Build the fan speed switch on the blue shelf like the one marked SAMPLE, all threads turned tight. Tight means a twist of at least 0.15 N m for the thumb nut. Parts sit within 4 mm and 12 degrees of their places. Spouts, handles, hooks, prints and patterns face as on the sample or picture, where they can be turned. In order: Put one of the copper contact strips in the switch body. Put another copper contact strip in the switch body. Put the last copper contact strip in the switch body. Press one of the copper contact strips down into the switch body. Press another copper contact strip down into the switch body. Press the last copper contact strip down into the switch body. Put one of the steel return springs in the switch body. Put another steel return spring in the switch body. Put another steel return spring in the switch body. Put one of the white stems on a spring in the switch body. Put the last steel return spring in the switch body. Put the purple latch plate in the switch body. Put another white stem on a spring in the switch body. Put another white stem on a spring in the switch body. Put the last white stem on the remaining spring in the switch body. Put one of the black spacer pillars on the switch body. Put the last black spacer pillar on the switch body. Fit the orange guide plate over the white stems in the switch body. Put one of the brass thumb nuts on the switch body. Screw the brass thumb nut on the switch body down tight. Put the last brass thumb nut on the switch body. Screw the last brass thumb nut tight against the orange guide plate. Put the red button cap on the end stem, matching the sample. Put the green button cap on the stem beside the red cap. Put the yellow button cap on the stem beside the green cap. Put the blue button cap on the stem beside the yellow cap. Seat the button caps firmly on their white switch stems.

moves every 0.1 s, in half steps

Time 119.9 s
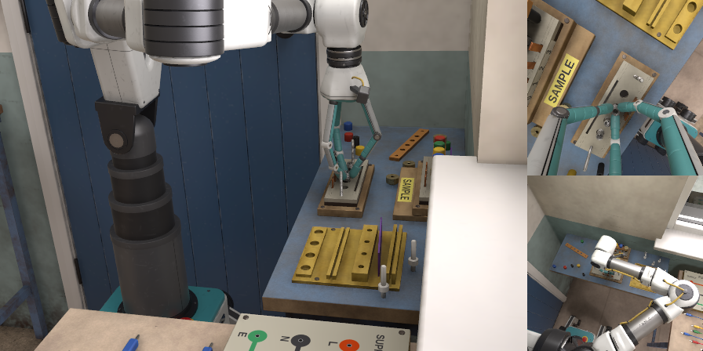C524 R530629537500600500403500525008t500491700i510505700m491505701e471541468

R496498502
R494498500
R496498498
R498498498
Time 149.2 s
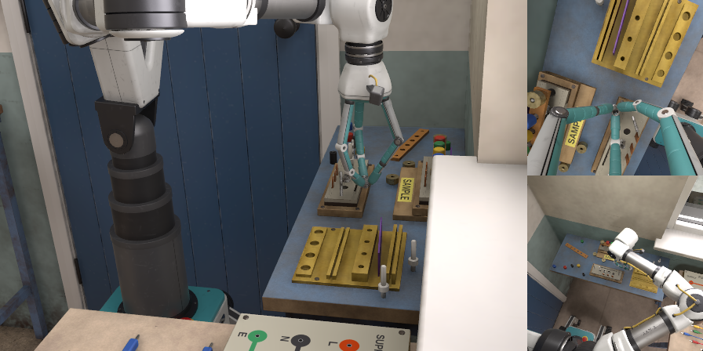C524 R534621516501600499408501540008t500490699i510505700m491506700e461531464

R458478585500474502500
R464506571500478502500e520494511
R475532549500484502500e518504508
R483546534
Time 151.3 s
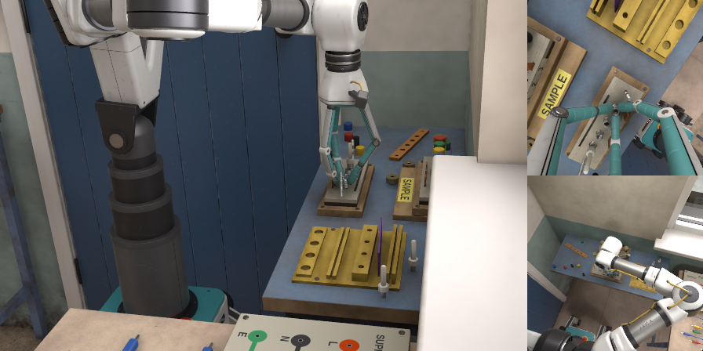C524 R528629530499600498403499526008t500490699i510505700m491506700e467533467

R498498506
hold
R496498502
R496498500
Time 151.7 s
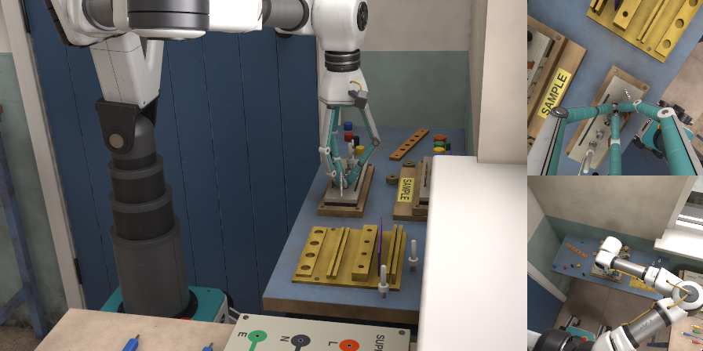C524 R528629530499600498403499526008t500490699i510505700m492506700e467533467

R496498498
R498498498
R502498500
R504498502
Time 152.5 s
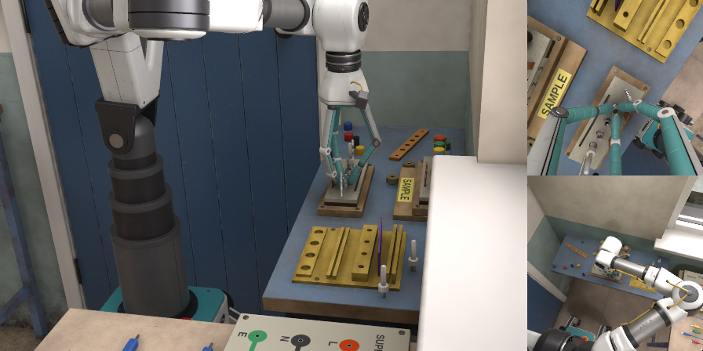C524 R528629530499600498403499526008t500491699i510505700m492506700e467533467

R494498502
hold
hold
R500498500
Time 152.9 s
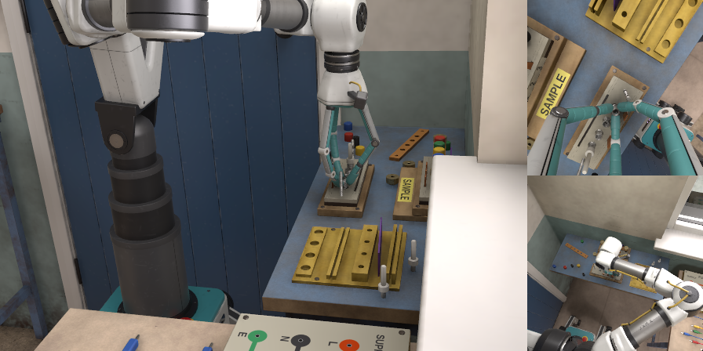C524 R527629530499600498403499526008t500491699i510505700m492506700e467533467

R502502502
R500504502
R500504502
R498502502
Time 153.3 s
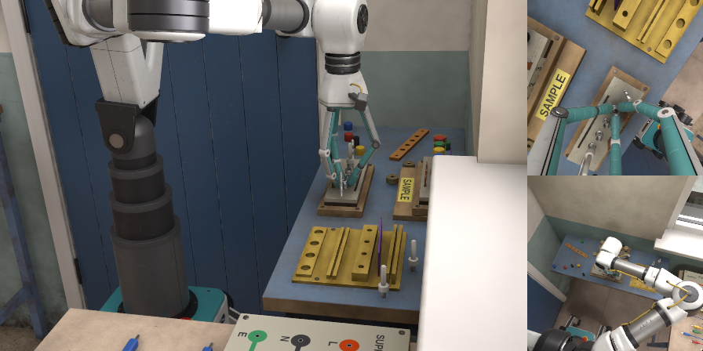C524 R528630530499600498403499526008t500491699i510505700m492506700e467534467

hold
hold
hold
Rt500492500i504502500m493504500
Rt500488500i505503500m489506500
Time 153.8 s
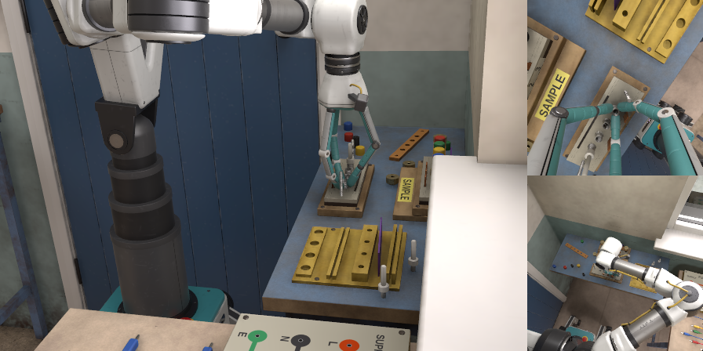C524 R528630530499600498403499526008t500490699i510505701m491506700e467534467

Rt500487500i507504501m487508500
Rt500495500i504503500m495503500
Rt500504500i499500500m502499500
Rt500507500i497498499m510495500
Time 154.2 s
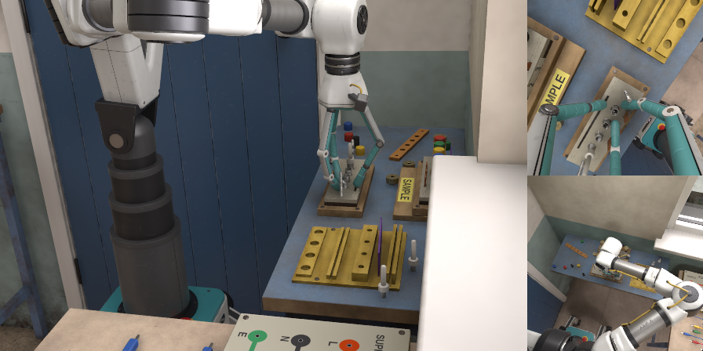C524 R528630530499600498403499526027t500480699i516508701m482511700e467534467

Ri497499500m506496500
Ri499500499
hold
Rm499500499
Rt500500501
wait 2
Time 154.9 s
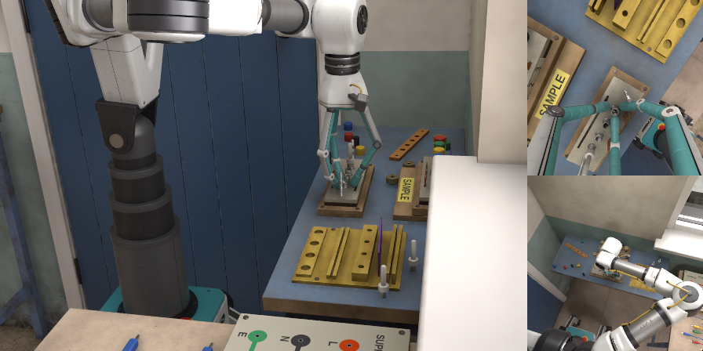C524 R528630530499600498403499526018t500485700i513507699m487507699e467534467

R500482502
R500466502
R500440498500502500500e486472498
R498426492500506500500e480466495
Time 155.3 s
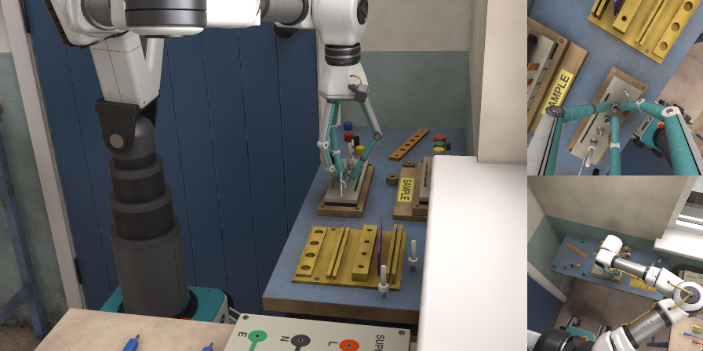C524 R528625529499600498403499526018t500485700i513507699m487507699e466532467

R503428474500516500500e468472489
R505442452500528500500e460482483
R510466420500544500500e451498475
R515486394500558500500e445510471
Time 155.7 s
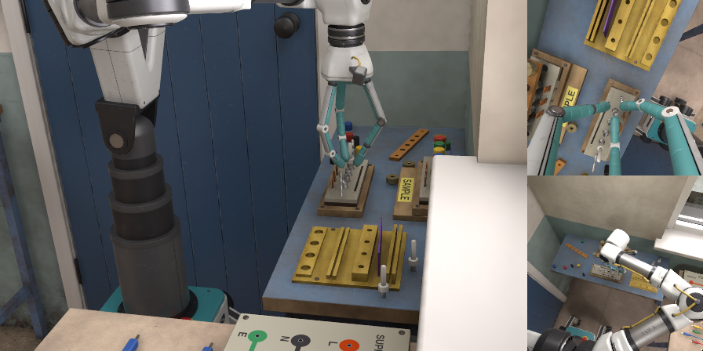C524 R529616521499600499409500542018t500485700i513507699m487507699e461528465

R517500378500568498500e439516468
R517508370500572498500e445518473
R520508366500574498500
R518508366500574498500
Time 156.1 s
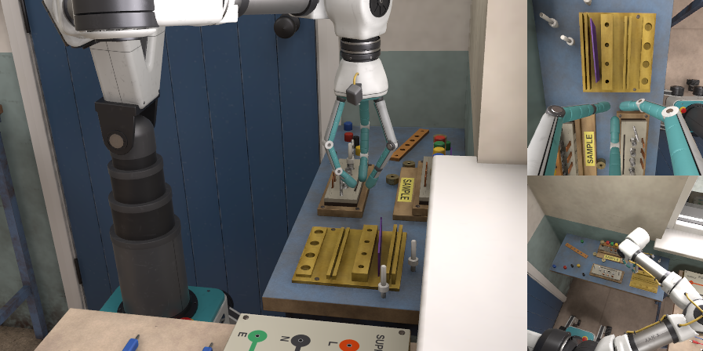C524 R532618500499600500432500573018t500485700i513507699m487507699e452530460

R515508372498572498500
R515510382498566498500
R513514404498554500500
R510518426498542500500
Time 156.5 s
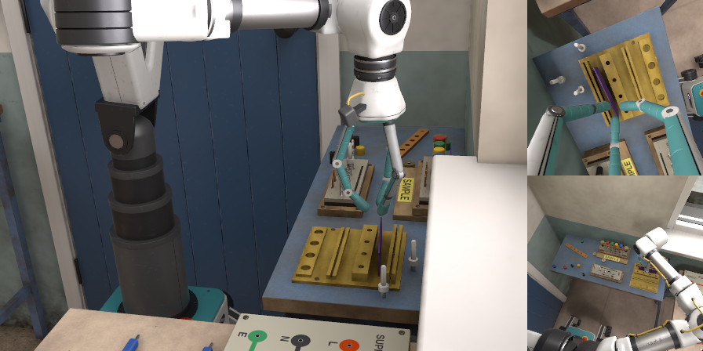C524 R535620482500600500461500592018t500485700i513507699m487507699e447534458

R505526456e498506498
R503530478e498510498
R500522494e504508500
R498512500500502500500e498506498
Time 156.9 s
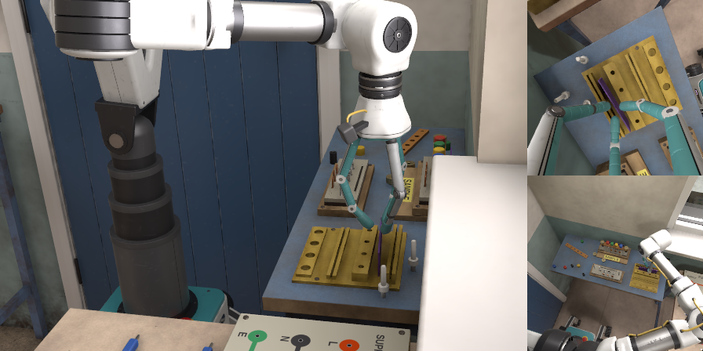C524 R535624477500600500469500595018t500485700i513507699m487507699e447535458

hold
hold
hold
hold
Rt500493499m494504500
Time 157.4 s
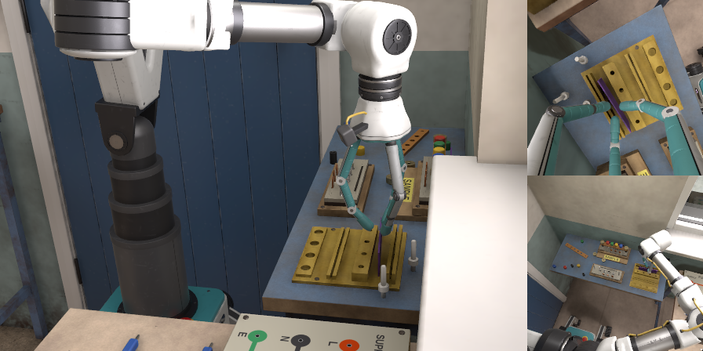C524 R535625478500600500469500595018t500484700i513507699m487507699e447535458

hold
Rt500495500
hold
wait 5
R500510504500498500500
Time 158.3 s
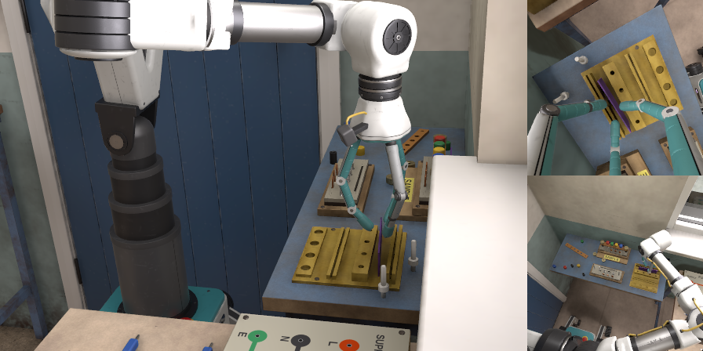C524 R535625478500600500469500595027t500478700i513507699m481511699e447535458

R500522504
R500532502498496500500
R498532502
R498522502
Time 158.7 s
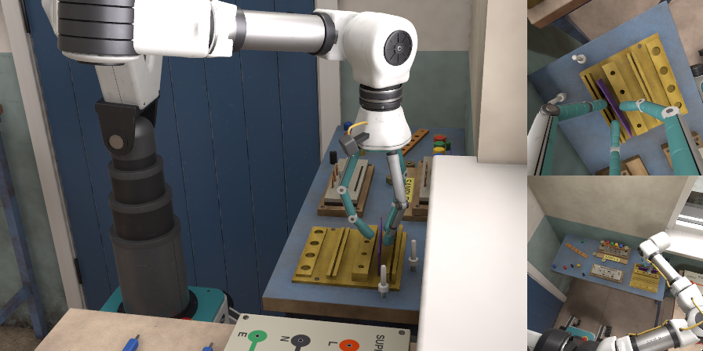C524 R535629478500600500468500595027t500478700i513507699m481511699e448537458

R498510502500500498500
hold
hold
hold
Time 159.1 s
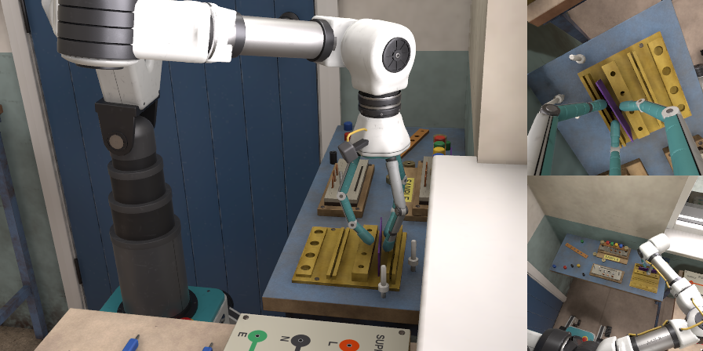C524 R535631477500600500468500595027t500478700i513507699m481511699e447537457

Rt500503501i494497499m503498501
hold
Rt500504501i494497499m503498501
Rt500506500i494497499m505497500
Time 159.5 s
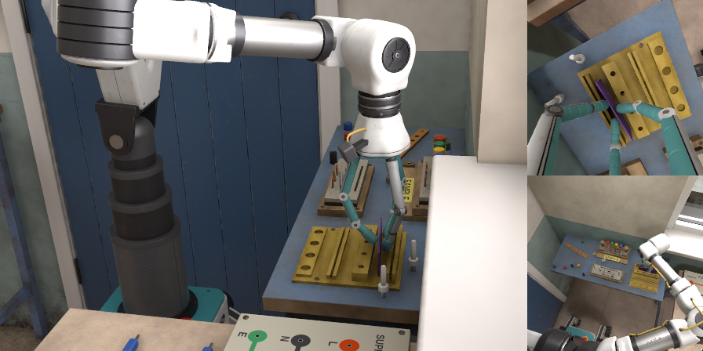C524 R535631477500600500468500595017t500482701i507504699m484509700e447537457

Rt500506499i495497499m505497500
Rt500507499m505497500
Rt500507498i497498499m506497499
Rt500507499i495497499m507497499
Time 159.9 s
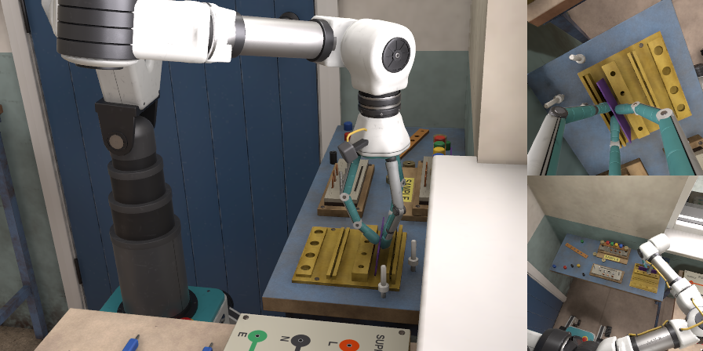C524 R535631477500600500468500595008t500488700i505503698m488506701e447537457

Rt500507499i494495498m508497498
Rt500507499m508496498
Rt500508498i493493497m509496497
Rt500508497m509496497
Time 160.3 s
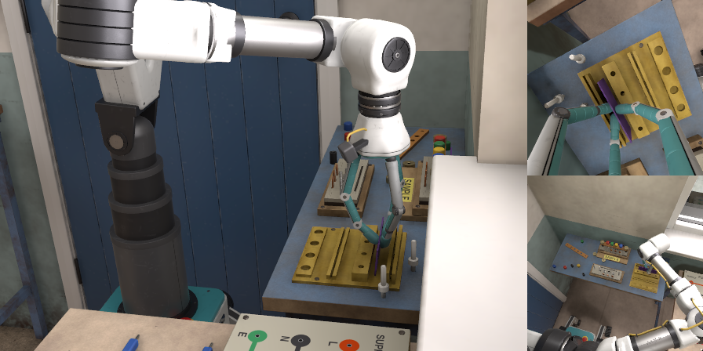C524 R535631477500600500468500595005t500491700i505503699m491505700e447537457

hold
hold
R498482506
R500464512
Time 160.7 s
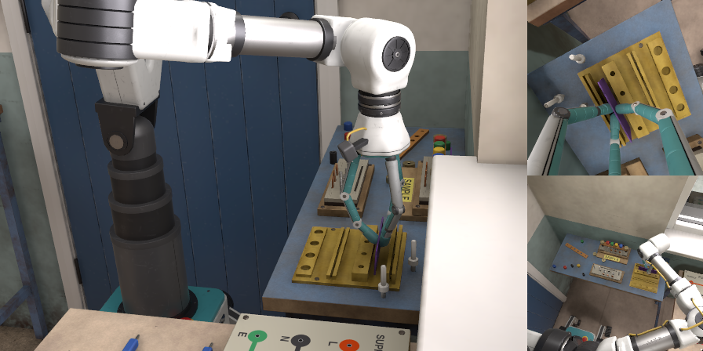C524 R535630478500600500468500595004t500492700i505503699m491505700e447537457

R499450532
R499448556500502500500e510478506
R498460590e522476511
R499470618500504500500e538474517
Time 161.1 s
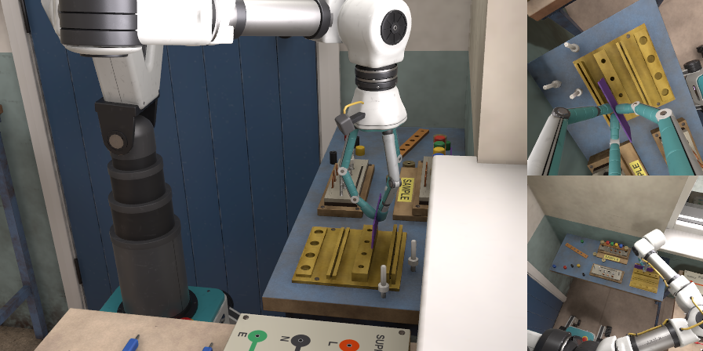C524 R536623485501600500468501595004t500492700i505503699m491504700e448534458

R498482638500504502500
R498486648500504502500
R498488650500504500500
R496488652500504500500e569482538
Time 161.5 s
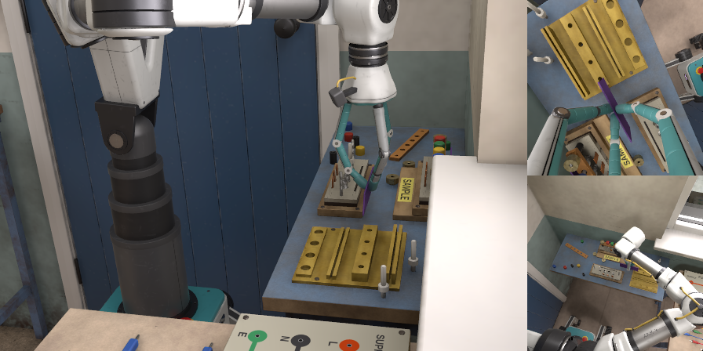C524 R536621509500600499471501596004t500492700i505503699m491504700e457531462

R496488650502504500500e569476542
R498490646502504500500
R497496630502504500500
R497504606
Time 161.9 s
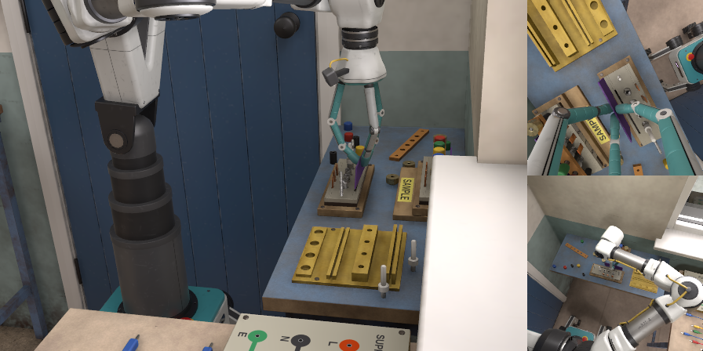C524 R535620532500600499473501596004t500492700i505503699m491504700e469527470

R496516572
R499526542
R497522522
R498514510
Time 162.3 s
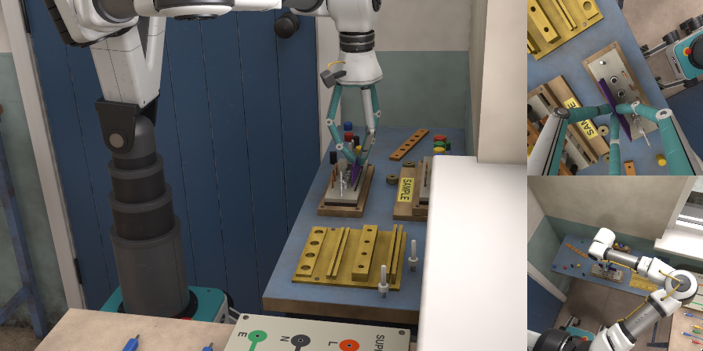C524 R535623538500600500473500596004t500492700i505503699m491504700e475528473

hold
hold
hold
R498498500498496492500
R498498500496490488500
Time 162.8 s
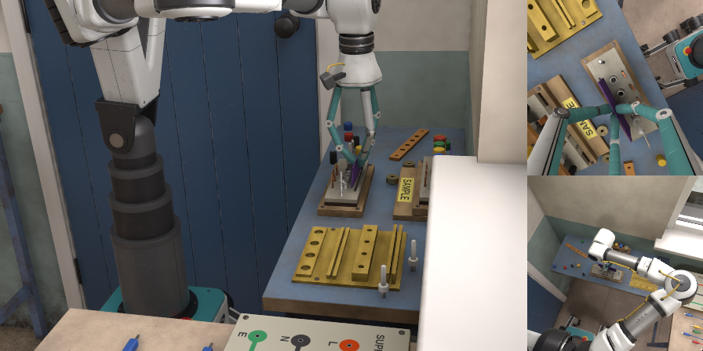C524 R535624539501600500473500596004t500492700i505503699m491504700e475529473

R496500500496490488500
R498500500
R498502500
R500502502
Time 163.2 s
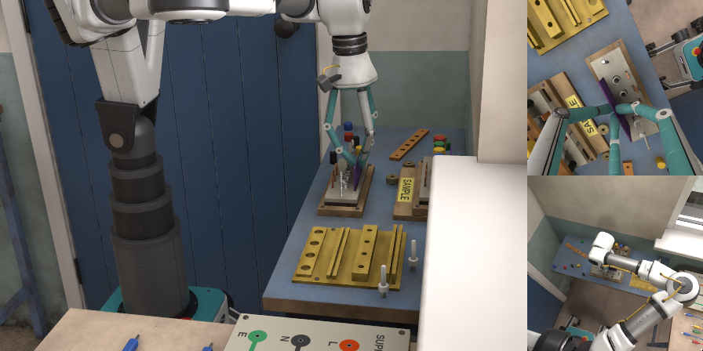C524 R536624538506600498469503595004t500492700i505503699m491504700e473529472

R498502502
R498500502
hold
R500498502
hold
R500498504
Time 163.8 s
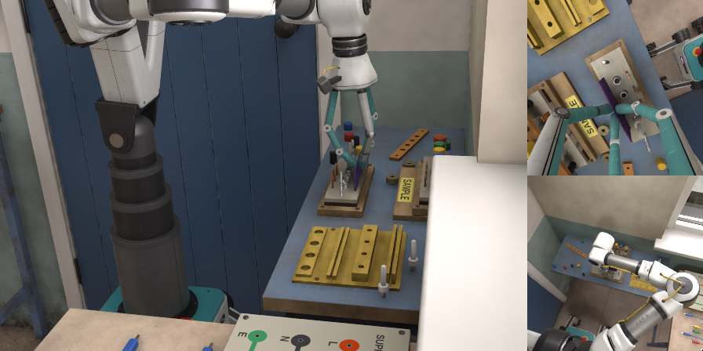C524 R536625538506600498469503595004t500492700i505503699m491504700e473529472

hold
R498498504
hold
R496498502
R498500502
hold
R500502502
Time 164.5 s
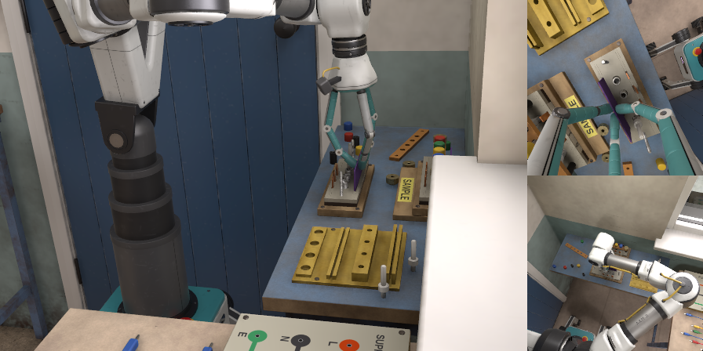C524 R535625538506600498469503595004t500492700i505503699m491504700e473530472

R500502502
R498504502e498500498
R498504502e498500498
Re496502496
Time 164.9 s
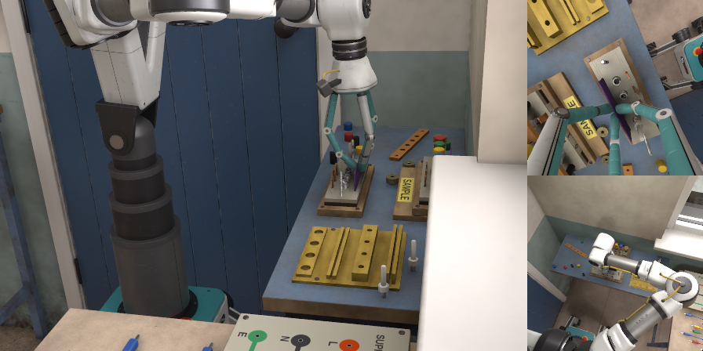C524 R535626538506600498469503595004t500492700i505503699m491504700e474530472

hold
hold
hold
hold
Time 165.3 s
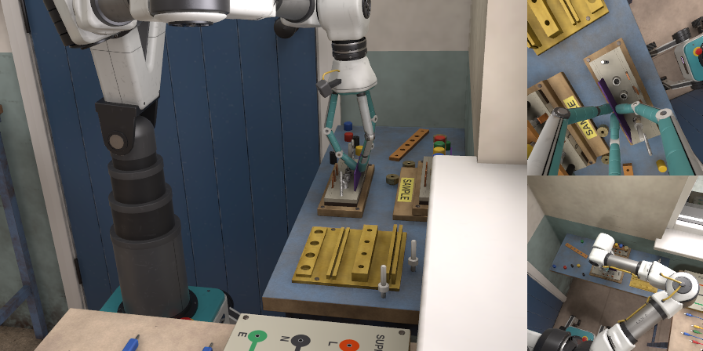C524 R535626538506600499469503595004t500492700i505503699m491504700e474530472

hold
R498498502t500499500m501500500
R498500502i495496498
hold
Rt500503499m503500499
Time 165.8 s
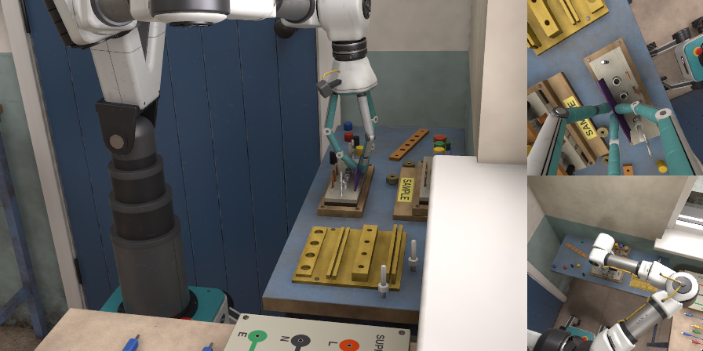C524 R535626538506600498469503595006t500489700i505503699m490504701e474530472

Rt500504499
hold
hold
Rt500499500i501501500m499501500
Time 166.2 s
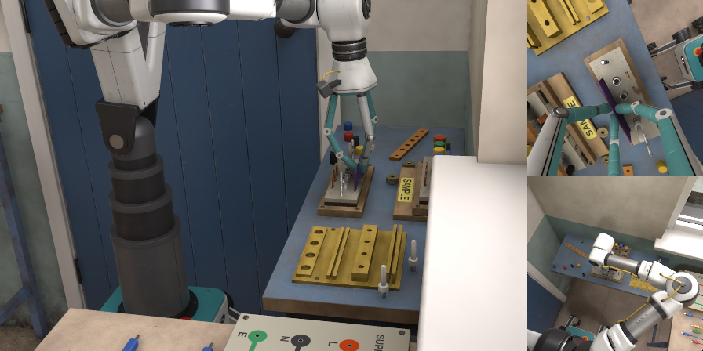C524 R535626538506600498469503595005t500490700i505503699m490504700e474530472

hold
Ri501500500
Rt500499500i502500500m499501500
hold
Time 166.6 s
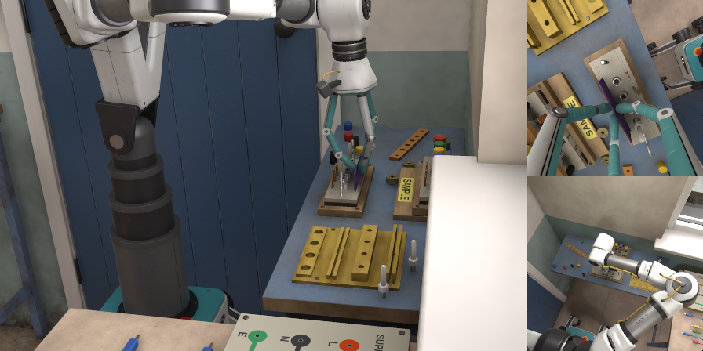C524 R535626538506600498469503595009t500488700i507504699m489505700e474530472

hold
Rt500499500i501501500m499501500
R500498504
Rm499501500
